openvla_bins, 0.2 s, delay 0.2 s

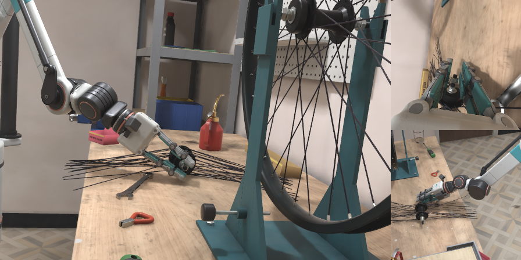R -31 86 974, 79 61 -2, -60 79 6, 23. Camera 275, 10 -98 -15

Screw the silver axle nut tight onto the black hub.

128 128 128 128 128 127 4
